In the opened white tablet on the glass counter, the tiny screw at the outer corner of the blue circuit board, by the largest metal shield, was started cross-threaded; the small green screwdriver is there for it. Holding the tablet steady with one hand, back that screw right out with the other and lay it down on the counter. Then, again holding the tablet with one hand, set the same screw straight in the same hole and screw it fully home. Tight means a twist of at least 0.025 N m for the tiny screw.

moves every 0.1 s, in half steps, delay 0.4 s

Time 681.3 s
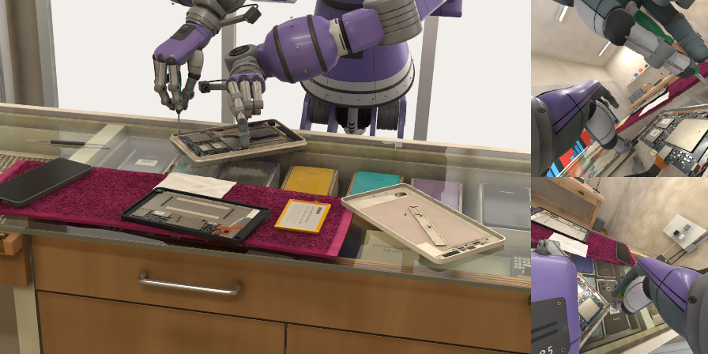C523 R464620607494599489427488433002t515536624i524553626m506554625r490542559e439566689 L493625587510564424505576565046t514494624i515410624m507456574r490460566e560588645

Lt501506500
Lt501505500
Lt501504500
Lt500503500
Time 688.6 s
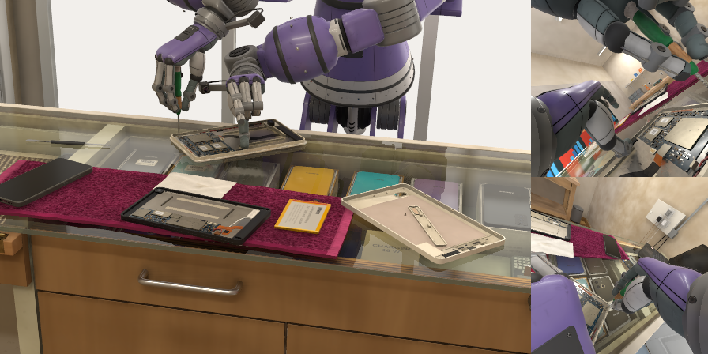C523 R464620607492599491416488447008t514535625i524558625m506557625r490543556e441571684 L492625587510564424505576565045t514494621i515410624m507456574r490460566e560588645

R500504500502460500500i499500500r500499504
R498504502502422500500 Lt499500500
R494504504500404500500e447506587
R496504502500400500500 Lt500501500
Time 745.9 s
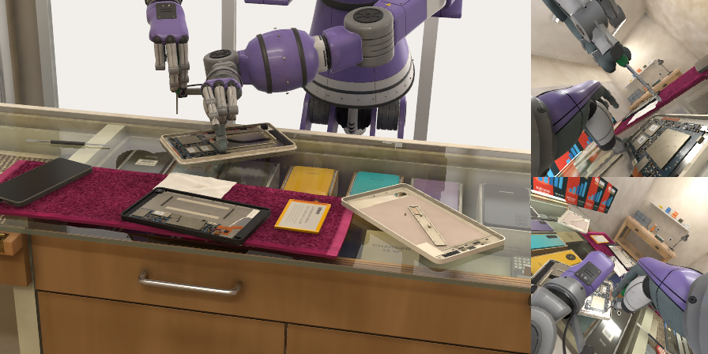C523 R464610607505599489514489402003t515537625i523553625m506556626r490542559e430577704 L482626583510564424505576565042t510490622i515410624m507456574r490460566e551600653

hold
Lt503506500
Lt503506501
L500502500500500500500t503507501
Rt498508498m499494497 Lt504507500
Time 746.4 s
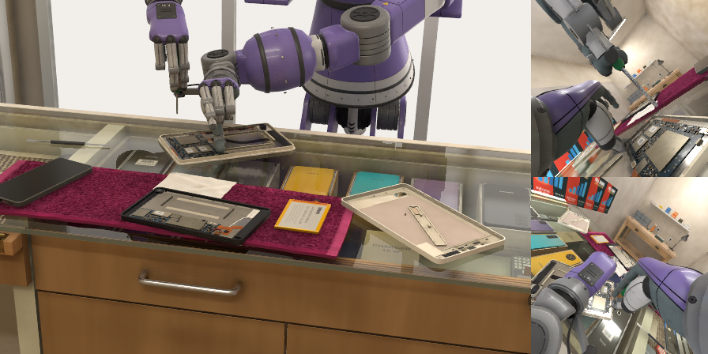C523 R464610607505599489514489402003t515537625i523553625m506556626r490542559e430577704 L481626582510564424505576565043t509491623i515410624m507456574r490460566e550600654

L500504498
Lt503508500
Lt503508500
R498500498
R500492498 L504492500t505508500
R502480498 L516472502
R510464498 L536448501502502506500
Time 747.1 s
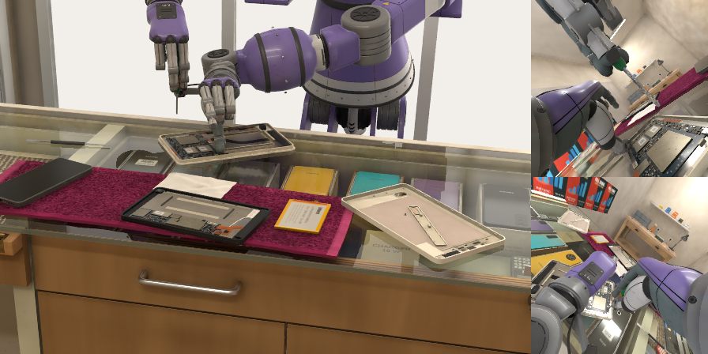C523 R464610607505599489514489402003t515538625i523553625m506556626r490542559e430577704 L481625582510564424505576565044t510492623i515410624m507456574r490460566e550599654

R518454494 L558432499508504512500t501501500i500501499
R530458488e510478480 L570438495514508518500t500497501i500506491
R540470481 L574456489518510524500i501511483
R548482477 L572474487518512528500t500497500i501511485e605496462
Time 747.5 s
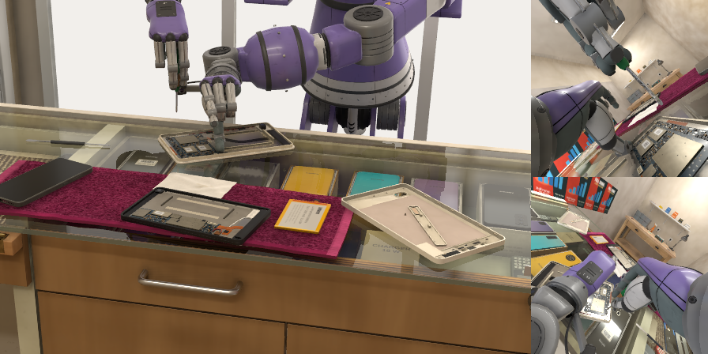C523 R464609607505599490514489402003t515538625i523553625m506556626r490542559e430576704 L482623582510565424505576565050t514499623i515410624m507456574r490460566e552599652

R550494475 L566488487520512528500i502510491e600502473
R552502473 L562494487520512528500t500499500i501510498e596508483
R552506473 L558502487520512528500t501499500i501506500e588514493
R552510473 L558506487520512528500t500491497i500502499m500500499e588516499
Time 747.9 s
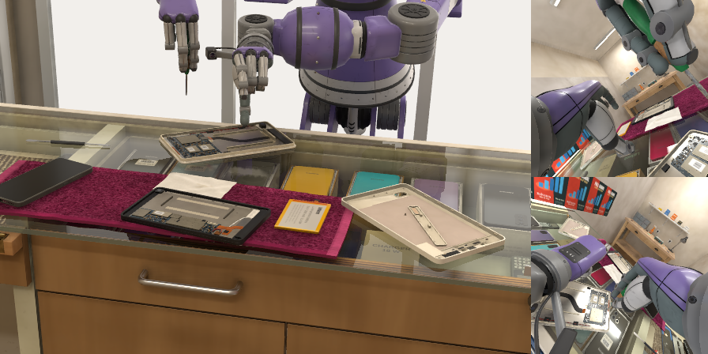C523 R470600605505599489514489402002t515538625i523553625m506556626r490542559e432572699 L495611582498571430500570571046t515498624i515418616m507456574r490460566e572595641

R550514475 L554508487520512528500t500496496i500502500m499500500e584518505
R550516475 L552510489520512526500t500494490i501504500e580516509
R552514475 L552508487518512528500t501491485i500504501m500500501e578514513
R552516475 L550512489518512528500t501489487e574514515
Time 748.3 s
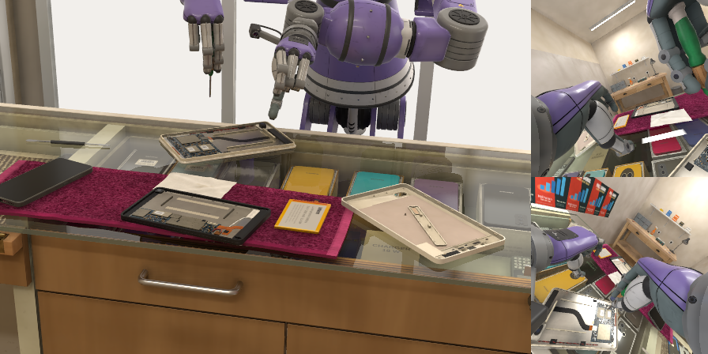C523 R481600599505599490514489402002t515538625i523553625m506556626r490542559e437571691 L507610580477578442494558581039t515497624i517430607m507456574r490460566e592597637

R550516475 L550512489520512528500t501490492i500501500
R550516475 L548512491520512528500t501493498
R550514475 L544510491520512528500t501494500i500502500
R550516475 L540512491520512528500t500498499i501506498m500500498r500500499
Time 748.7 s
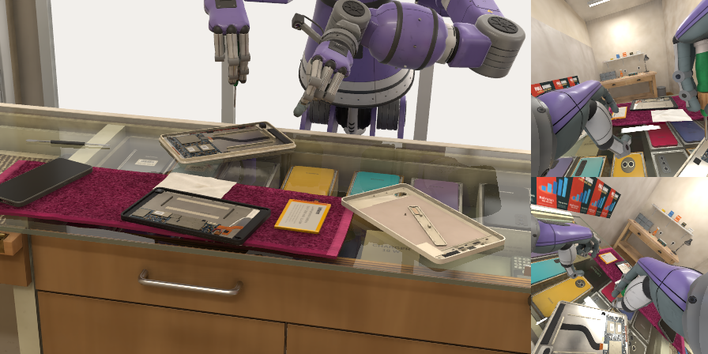C523 R491603594505599490514489402002t515538625i523553625m506556626r490542559e442571683 L518612578457579456491545589028t516487614i518433608m506456574r490460566e609600639

R550516477e534496472 L538514491520512528500t500499500i500501500m499500500r500500501
R552516477e538496469 L538514493520514528500t500498500i500499500
R550512475 L536514495518512528500t500496499i500501499m500500499r500500499
R554518475 L532516498520512528500t501498500i500498501m500500501r499500500
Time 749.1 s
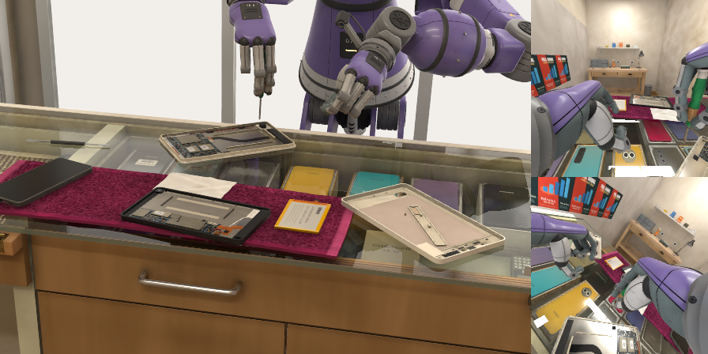C523 R502606589505599490514489402002t515538625i523553625m506556626r490542559e449573676 L527614577438573472491530595016t517476607i517434608m506456574r490460566e623602643

R552514475498498500500 L528514496520512528500t501498500r499500500
R550512477 L524510496516512526500m500500501r500500501
R550512477 L520508498514508520500i500499500
R546512479 L512504498508506512500
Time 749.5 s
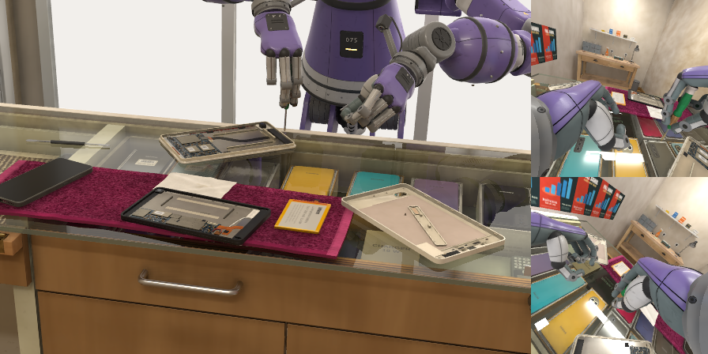C523 R512610584505599490514489402002t515538625i523553625m506556626r490542559e457573669 L534617576422562488496514599012t517473606i518436607m506456574r490460566e632603648

R538510483 L506502500504502506500
R524506490
hold
hold
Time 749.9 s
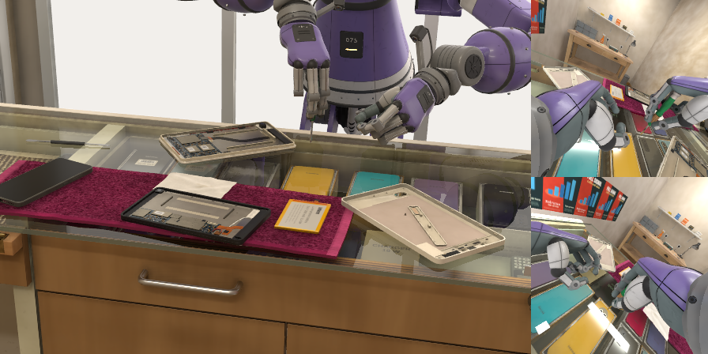C523 R523612579505599489515489402002t515538625i523553625m506556626r490542559e466574664 L538619576412547501502502600011t518472606i518434608m506457574r490460566e637601650

hold
hold
L496502500
L482508500
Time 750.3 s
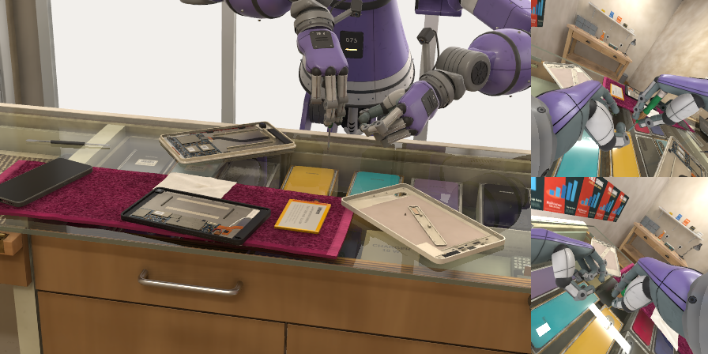C523 R529614577505599489515489402002t515538625i523553625m506556626r490542559e471575661 L539619576411545502503500600011t518472606i518434608m506457574r490460566e638601651

L466516500e478508488
L458520501
L458520501
L462518501
L468516500
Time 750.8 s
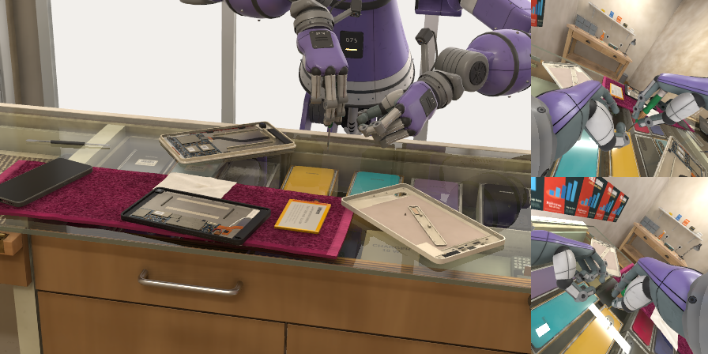C523 R529614577505599489515488402002t515538625i523553625m506556626r490542559e471575661 L538619576411545502503500600011t518472606i518434608m506457574r490460566e637602650

L478510500
L486508500
L494504500
hold
